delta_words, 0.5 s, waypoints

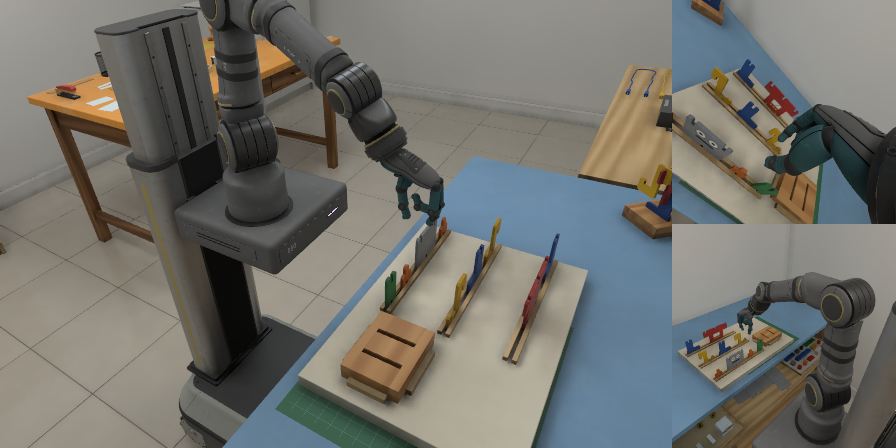R 108 420 627, -1 100 0, 84 1 -54, 15, tips 13 19 105, 13 58 106, 5 36 62. Base. Camera 586, -3 56 83, 100 5 0

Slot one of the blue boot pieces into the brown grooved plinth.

R right 103 down 35 away 6 tipright 1t500501500i500501500m500500500 B500500500
